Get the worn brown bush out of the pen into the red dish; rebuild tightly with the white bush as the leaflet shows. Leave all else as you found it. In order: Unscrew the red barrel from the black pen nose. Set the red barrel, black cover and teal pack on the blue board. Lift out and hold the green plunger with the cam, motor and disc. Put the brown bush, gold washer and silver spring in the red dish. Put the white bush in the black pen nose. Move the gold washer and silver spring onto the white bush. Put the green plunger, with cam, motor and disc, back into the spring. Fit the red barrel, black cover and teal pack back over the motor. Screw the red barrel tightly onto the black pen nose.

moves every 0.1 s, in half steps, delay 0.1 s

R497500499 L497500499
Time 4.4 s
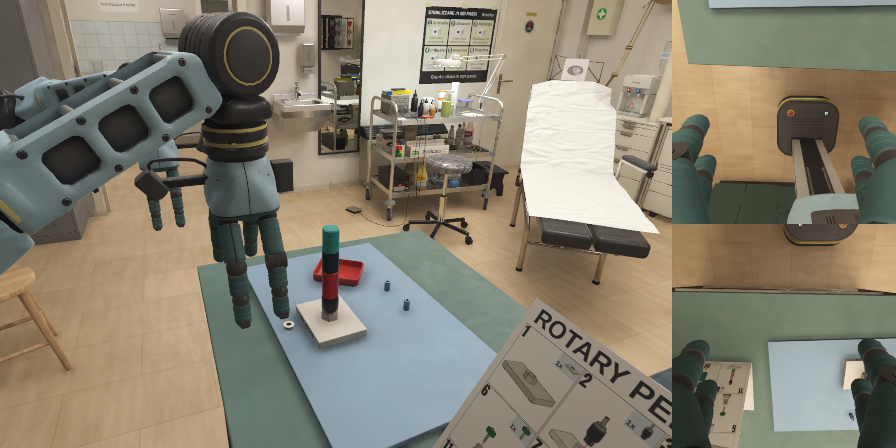C524 R479562345500600500460500592112t519434631i519566631m481566631r481434631e425544304 L425577427500600500540500408112t519566631i519434631m481434631r481566631e352542443

R497496499 L497496499
R497488499e502490504 L497488499e503490501
R497476499e501478502 L497476499e502476499
R496462497e502462499 L497462499e503462501
R496450497e502456504 L497450499e504452498
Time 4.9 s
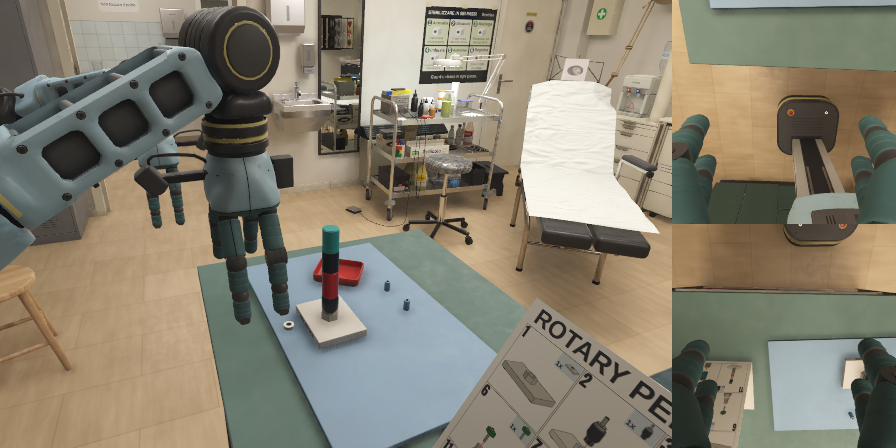C524 R479560345500600500460500592112t519434631i519566631m481566631r481434631e425543305 L425575427500600500540500408112t519566631i519434631m481434631r481566631e352540443

R496438497e501450515 L499438498e505448497
R499434498e496446522 L499434498e506446495
R497438499e498446517 L499438498e505446497
R497442499e500448509 L497442499e504446498
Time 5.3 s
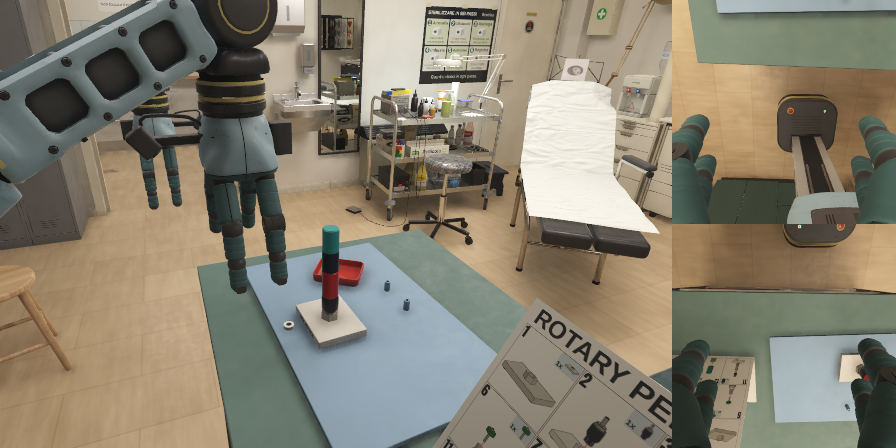C524 R478551344500600500460500592112t519434631i519566631m481566631r481434631e425534306 L425566427500600500540500408112t519566631i519434631m481434631r481566631e352532442

R497446499e502448504 L497446499e503448501
R497446499e502448504 L497444499e503446501
R497444499e501448506 L497444499e503446501
R497444499e501446506 L497444499e504446498
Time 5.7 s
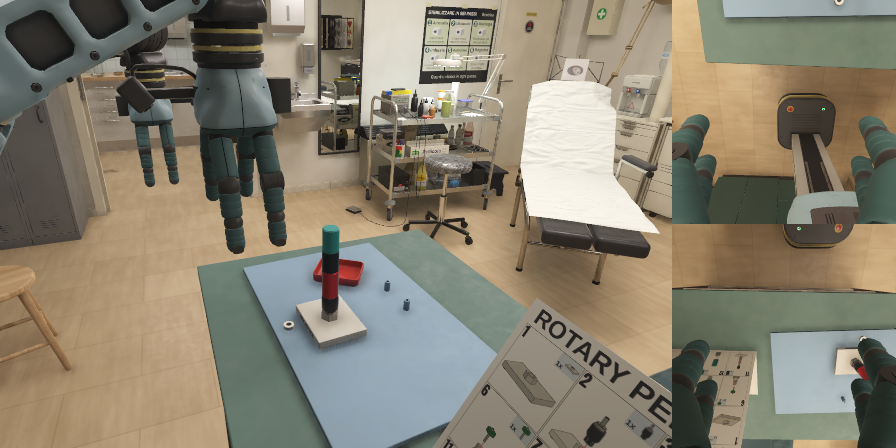C524 R479540345500600500460500592112t519434631i519566631m481566631r481434631e424523307 L425555427500600500540500408112t519566631i519434631m481434631r481566631e352520442

R497446499e504450500 L497446499e502446499
R496448497e505450497 L496446497e502446499
R496448497e504450500 L498446496e504448500
R498448496e504450503 L499446498e504448500
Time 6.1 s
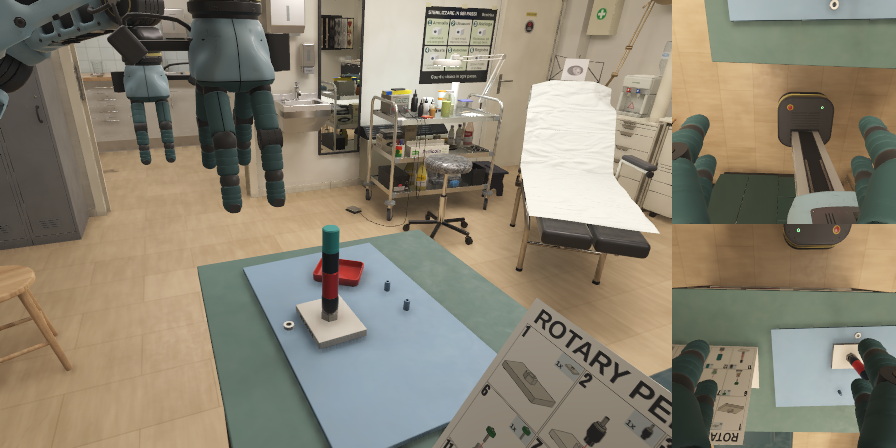C524 R478532345500600500460500592112t519434631i519566631m481566631r481434631e424516307 L424547427500600500540500408112t519566631i519434631m481434631r481566631e352513442

R497446499e501448506 L499446498e504448500
R497446499e503448505 L497446499e502446499
R497444499e502448504 L497446499e502446499
R496444497e503448501 L497446499e503446501
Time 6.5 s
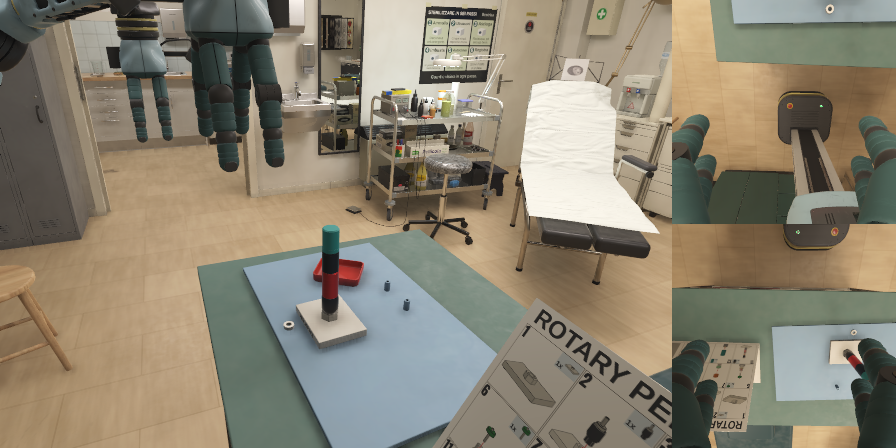C524 R479523345500600500460500592112t519434631i519566631m481566631r481434631e424507307 L425538427500600500540500408112t519566631i519434631m481434631r481566631e352504442

R496448497e507450496 L497448499e503446501
R496456497e507450487 L497454499e502448504
R497466499e507458487 L497466499e502458504
Re503474494 L497478499e501474502
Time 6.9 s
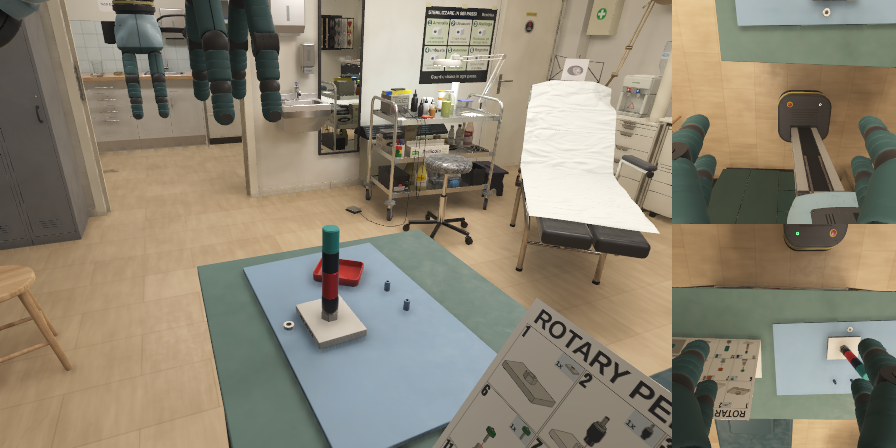C524 R478514345500600500460500592112t519434631i519566631m481566631r481434631e425498306 L424529427500600500540500408112t519566631i519434631m481434631r481566631e352495443

L497490499
L497496499
hold
hold
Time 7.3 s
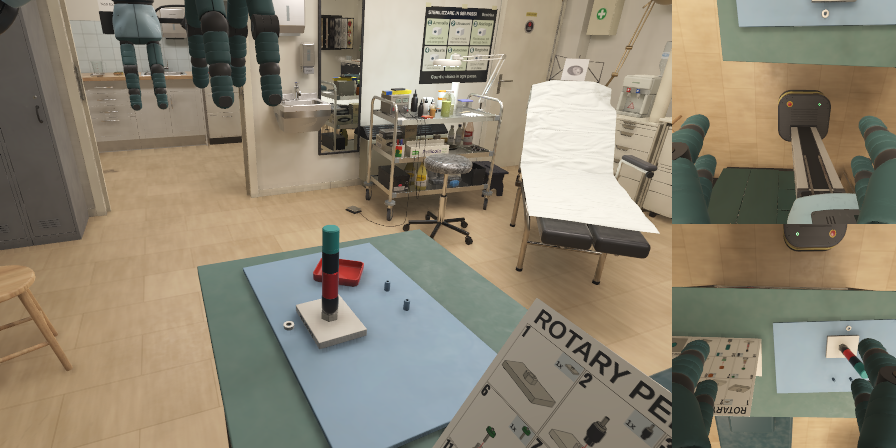C524 R479512345500600500460500592112t519434631i519566631m481566631r481434631e425494304 L425527427500600500540500408112t519566631i519434631m481434631r481566631e352492443

R496498497 B501501500
B507505501
B518513504
B529521506
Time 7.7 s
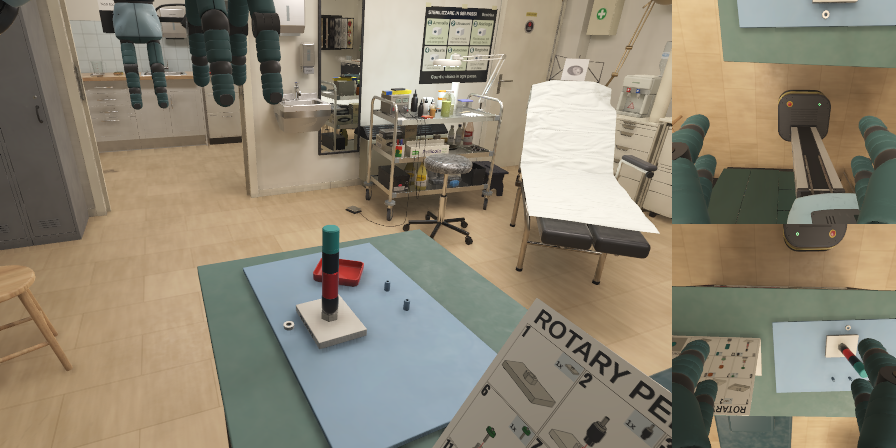C524 R479512345500600500460500592112t519434631i519566631m481566631r481434631e426494305 L425526428500600500540500408112t519566631i519434631m481434631r481566631e353492444

B539528508
B545533509
B549536510
B550536510
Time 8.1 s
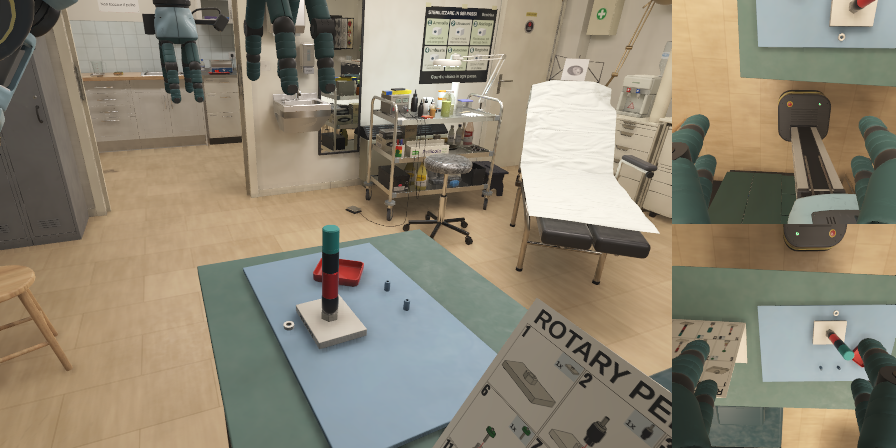C524 R492512372500600500457500591112t519434631i519566631m481566631r481434631e439494330 L436527453500600500543500409112t519566631i519434631m481434631r481566631e362492466

B548534509
B543530508
B535525507
B525518506
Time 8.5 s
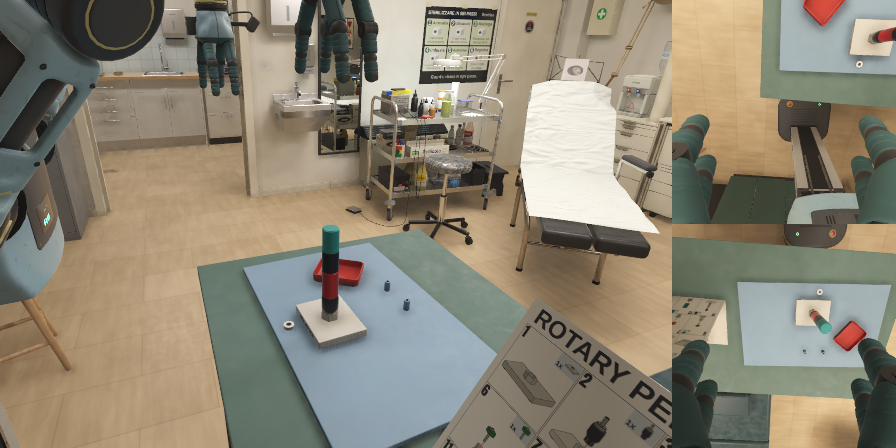C524 R502512392500600500456500590112t519434631i519566631m481566631r481434631e448494346 L443527472500600500544500410112t519566631i519434631m481434631r481566631e369491481

B514510503
hold
hold
hold
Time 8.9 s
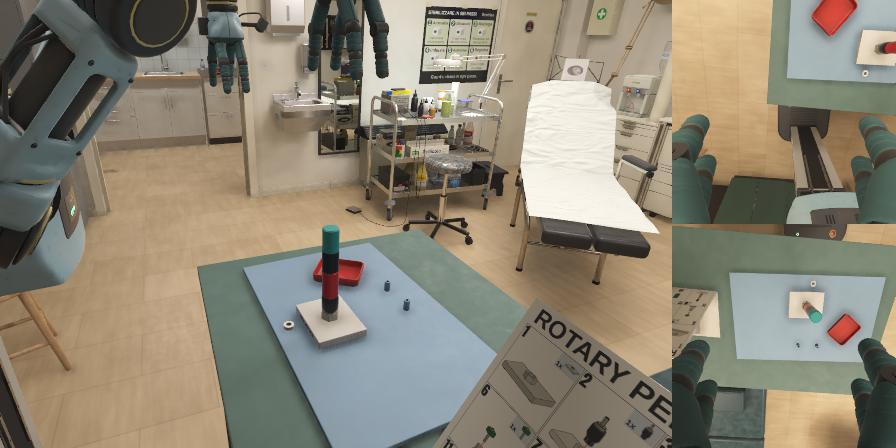C524 R504512399500600500455500589112t519434631i519566631m481566631r481434631e453494354 L445527478500600500545500411112t519566631i519434631m481434631r481566631e372491489

hold
hold
hold
hold
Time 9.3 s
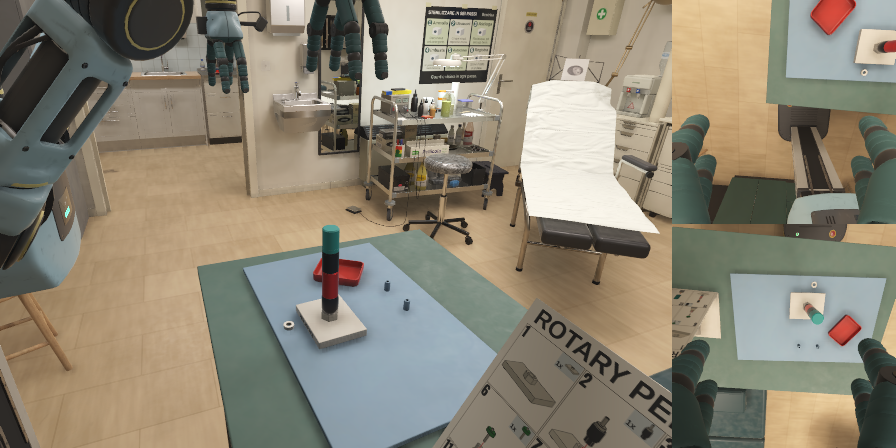C524 R504512398500600500455500589112t519434631i519566631m481566631r481434631e453494355 L446527478500600500545500411112t519566631i519434631m481434631r481566631e372492489

hold
hold
hold
hold
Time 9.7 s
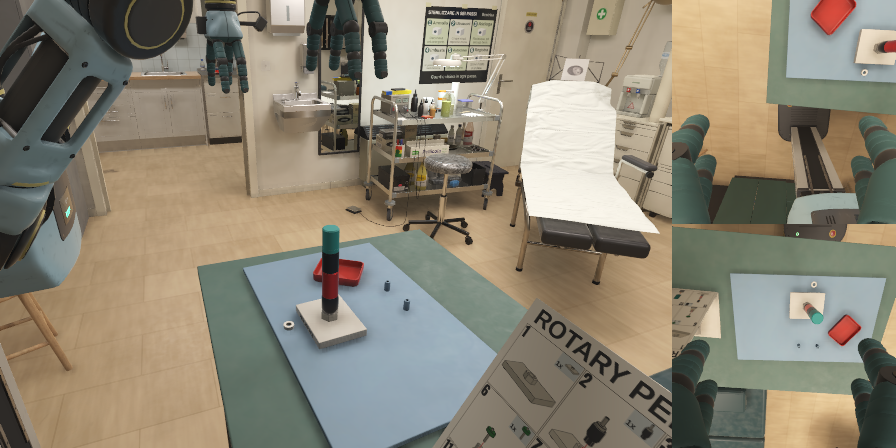C524 R504512398500600500455500589112t519434631i519566631m481566631r481434631e453494355 L445527477500600500545500411112t519566631i519434631m481434631r481566631e372492489

hold
R496514500504496498500t500512500i500488500m500488500r500512500 L500512496497490499500t500488500i500512500m500512500r500488500e501508511
R493530499507492496500e508500451 L502528490495478496500e501518524
R489560501515484494500t500511500i500489500m500489500r500511500e513506414 L507554483490458494500t500489500i500511500m500511500r500489500e502534542
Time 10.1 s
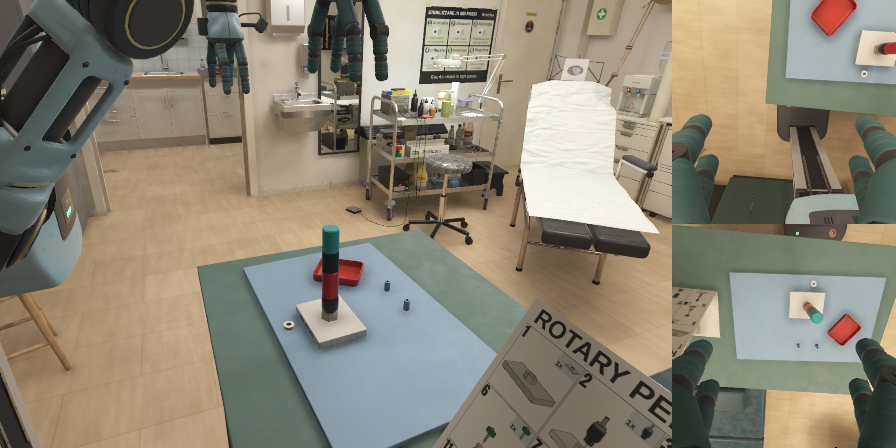C524 R504513399500600501454500589104t519440632i519561632m481561632r481439632e453494354 L446528477500600499548499412105t519560632i519439632m481439632r481561632e372492489

R488584504520478492500t500510499i500490499m500490499r500510499e523522393 L511576478486442491500t500489499i500510499m500510499r500490499e501546554
R486608507526472489500t500511500i500490500m500490500r500510500e530540380 L517596477481430490500t500489500i500511500m500511500r500489500e498548553
R482622509528468485500t500511500i500489500m500489500r500511500e533558379 L521604475477422490500t500489500i500511500m500511500r500489500e497550551
R481628510529464482500t500512500i500489500m500489500r500511500 L521608475474418493500t500488500i500512500m500512500r500488500e497544542
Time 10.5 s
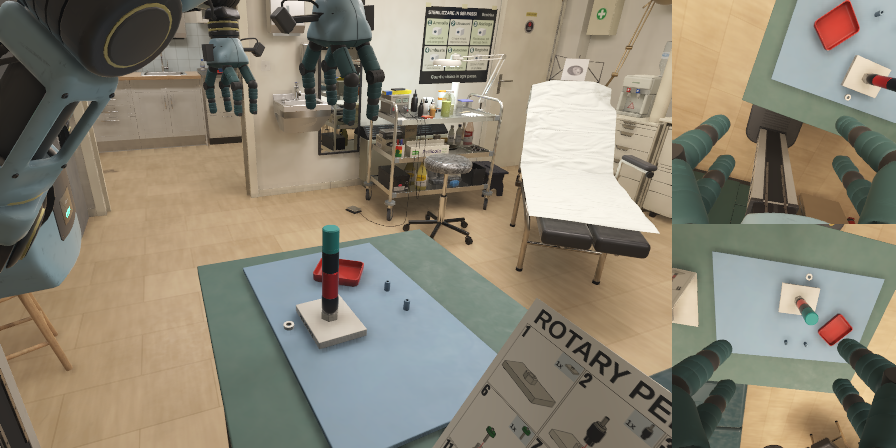C524 R503531400505599514441492580075t519455631i519547631m481547631r481453631e457499332 L449543474508599491577489438075t519545631i519454631m481454631r481546631e372500499

R479630511530464480500t500512500i500489500m500489500r500511500 L521608475472416494500t500488500i500511500m500511500r500489500
R479632511530464480500t500512500i500489500m500489500r500511500 L522610477471416497500t500488500i500511500m500511500r500489500
R479634511529466478500t500505500i500489500m500489500r500511500 L523610479468418499500t500489500i500512500m500512500r500488500e505542531
R481634510527466479500t500505500i500495500m500495500r500505500e516586428 L525608483466418500500t500495500i500511500m500511500r500489500e508548532
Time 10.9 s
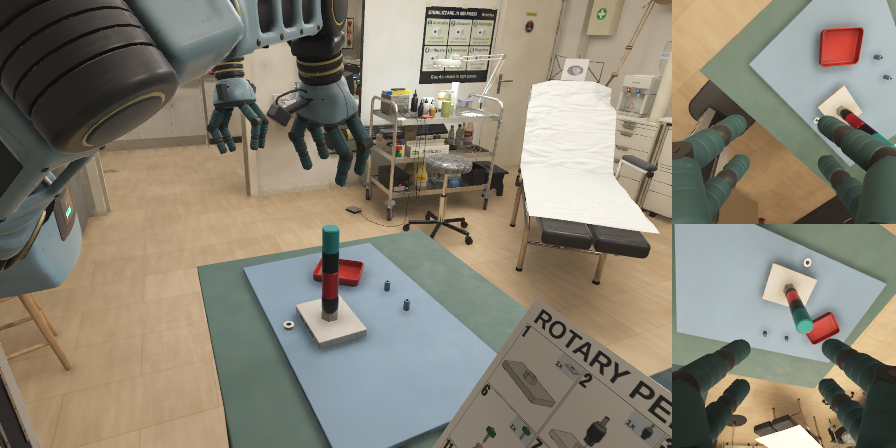C524 R500553402513594532425488565050t519469631i519534632m481534632r481466632e460510316 L453562469516597481597480484048t519530631i519466631m481466631r481534631e372506504

R482636509526466477500i500495500m500495500r500505500 L524608485465420502500t500496500i500505500m500505500r500495500e511558537
R481636512527468474500t500506499i500493499m500493499r500507499e510596443 L523610488462420504500e512564536
R481634510526468473500t500501500i500498500m500498500r500502500e505594450 L523610488461422507500t500493498i500507498m500507498r500493498e515564533
R481624510524472472500i500499500m500499500r500501500e503592458 L519604490462426509500t500499500i500502500m500501500r500499500e513566529
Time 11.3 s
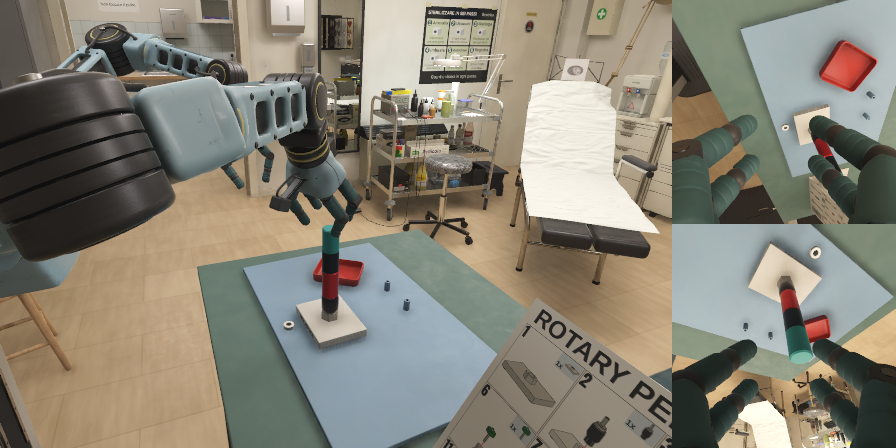C524 R498576405518586548412492548039t519473631i519528631m481528631r481472631e462525306 L458580467525592470593485533037t519526631i519472631m481472631r481528631e374516510

R483610507521476475500i500501500m500501500r500499500e499576469 L519594492463434508500t500496499i500508498m500508498r500492498e512562523
R487584505517482480500e498556479 L513574495470448507500t500502501i500499501m500499501r500501501e508548516
R488560504510486485500e498538488 L508552498478464505500e507532510
R492534502 L502530499488480504500i500497501
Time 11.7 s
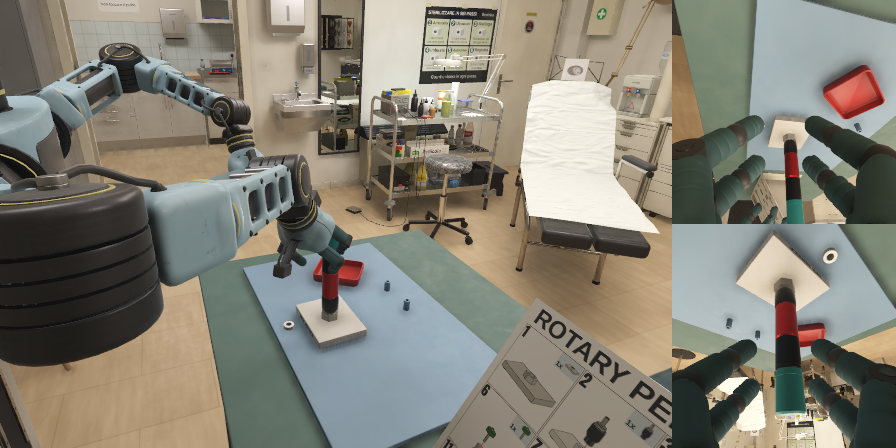C524 R496590406522578558407498537041t519471631i519529631m481529631r481471631e462535302 L461593465532588464579497562032t519524631i519476631m481476631r481524631e375523513

R496516500503496496500 Lm500499500r500501500
R497504499 Lt500501500
hold
hold
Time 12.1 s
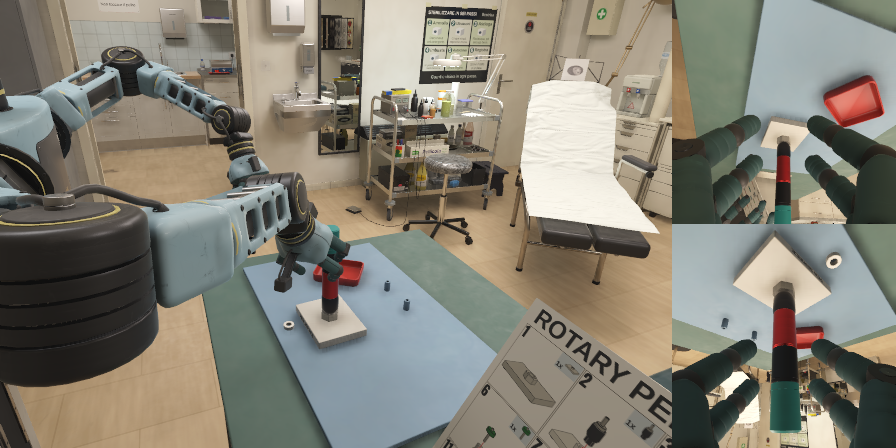C524 R495593407522577560406500535041t519471631i519529631m481529631r481471631e461537301 L461596465533587463575500566036t519526631i519474631m481474631r481526631e376525513

hold
hold
R497498499 L497498499
L497496499
hold
hold
R497498499
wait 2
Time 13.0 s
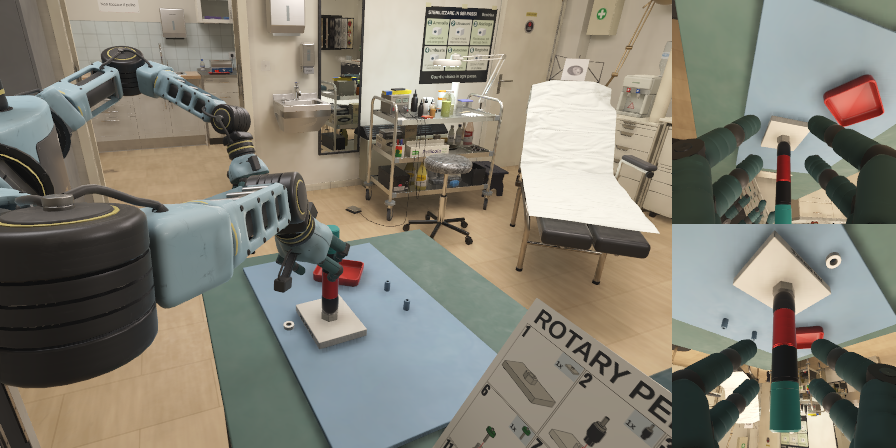C524 R495593406522577560406500535041t519471631i519529631m481529631r481471631e461537301 L461596465533587463575500566036t519526631i519474631m481474631r481526631e376525513

R500510509
R503524519
R509542534
R513554543 L498500501
R515562551
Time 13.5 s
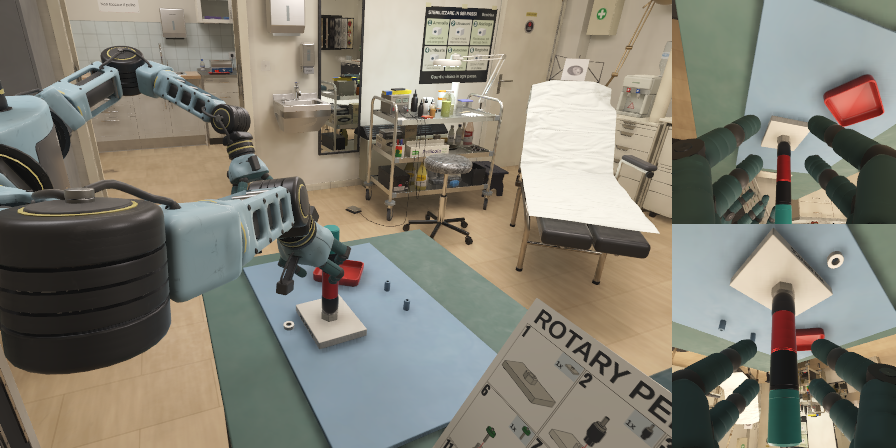C524 R496597409522577560406500535041t519471631i519529631m481529631r481471631e464537304 L461595465533587463575500566036t519526631i519474631m481474631r481526631e376525513

R515562551
R513554543
R510540531
R504522516
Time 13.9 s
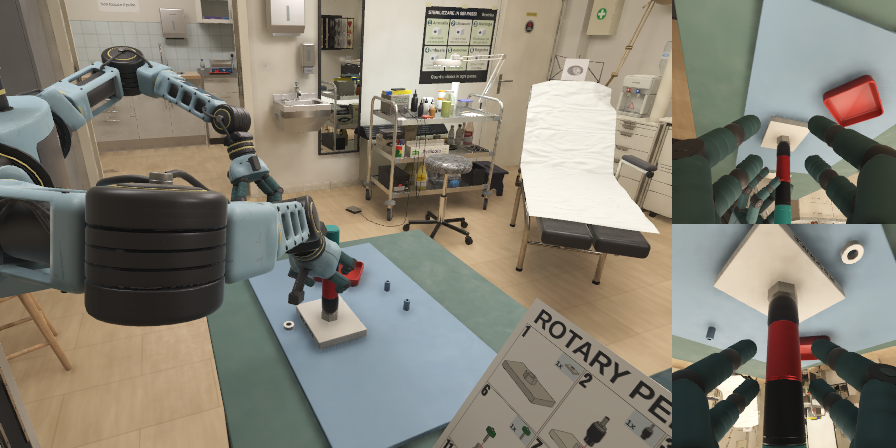C524 R499607418522577560406500534041t519471631i519529631m481529631r481471631e471538314 L461596465533587463575500566036t519526631i519474631m481474631r481526631e376525513

hold
R498502501
Rt500505500i500495500m500495500r500505500
hold
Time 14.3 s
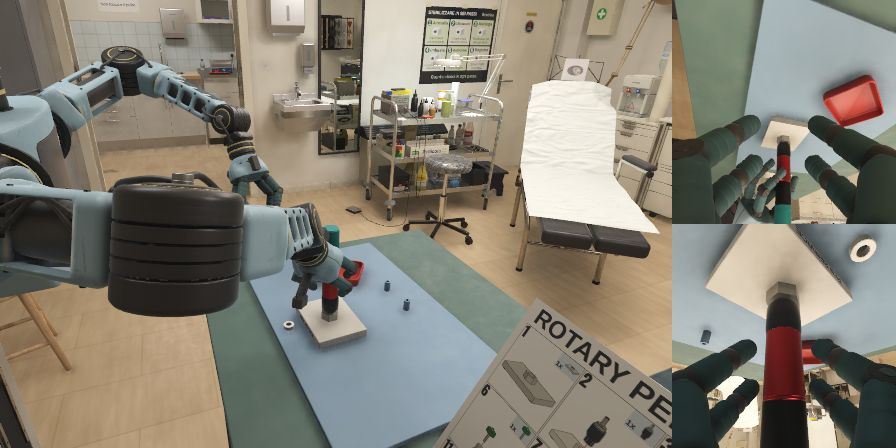C524 R500610420522577560406500535041t519471631i519529631m481529631r481471631e472539317 L461596465533587463575500566036t519526631i519474631m481474631r481526631e375525513

Rt500506500i500495500m500495500r500505500
Rt500506500i500495500m500495500r500505500
Rt500506500i500495500m500495500r500505500
R497498499t500506500i500495500m500495500r500505500
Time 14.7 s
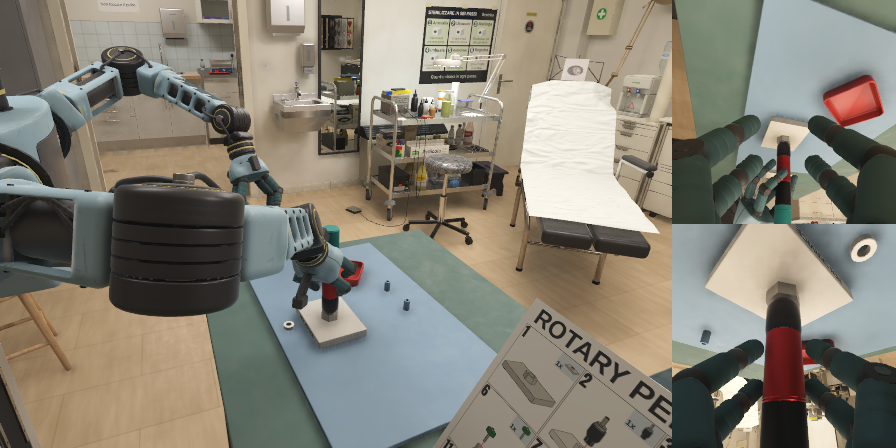C524 R500610420522577560406500535030t519478631i519524631m481524631r481476631e472539317 L461596465533587463575500566036t519526631i519474631m481474631r481526631e375525513

Rt500506500i500495500m500495500r500505500
Rt500506500i500495500m500495500r500505500
Rt500500499i500495500m500495500r500505500
Rt500499499i500499500m500500499r500505500
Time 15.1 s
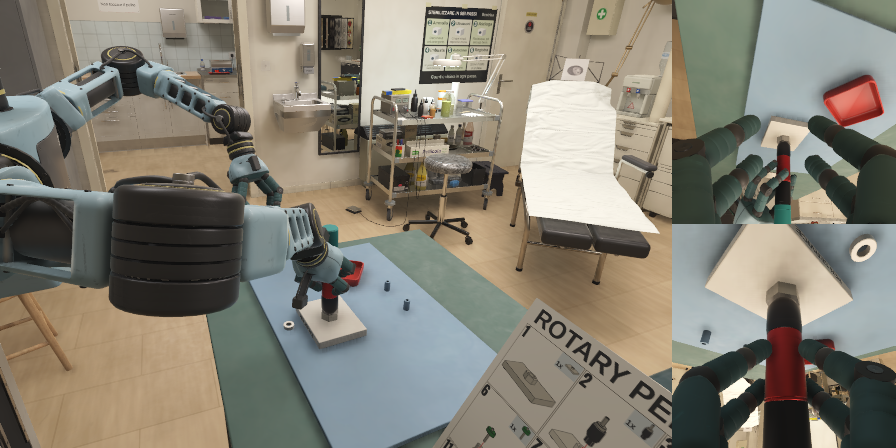C524 R500610420522577560406500535019t519484632i519519631m481519631r481482631e472539317 L461596465533587463575500566036t519526631i519474631m481474631r481526631e375525513

Rt500503499i500498499m500497499r500502499
Rt500508498i500493497m500493497r500506497
Rt500511497i500487495m500487496r500511495
Rt500511497i500485495m500485495r500514495
